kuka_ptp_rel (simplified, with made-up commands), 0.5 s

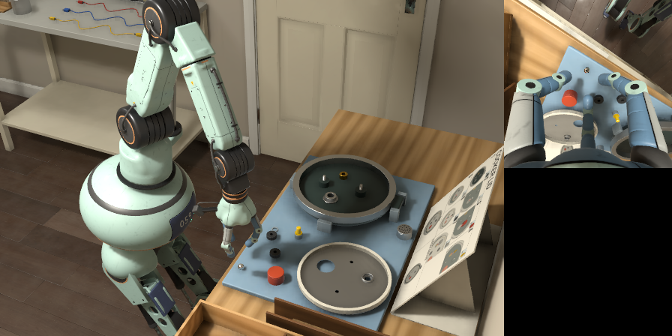R joints 26 12 129 6 33 -120, 311 -160 944, -1 0 -100, 2 100 0, 43, tips 0 -36 147, 23 13 147, -23 13 147. Torso joints 281. Base. Camera 844 -1206 2045, -34 73 -60, 92 40 -3

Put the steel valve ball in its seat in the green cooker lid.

PTP_REL {A1 -0.07, A2 1.91, A3 0.29, A4 0.36, A5 -2.18, A6 -0.35}
GRIP(25.7)
SET_thumb({thumb_x 0.0, thumb_y 10.9, thumb_z -1.7})
SET_index({index_x -6.4, index_y -4.1, index_z -2.9})
SET_middle({middle_x 6.4, middle_y -3.6, middle_z -2.9})
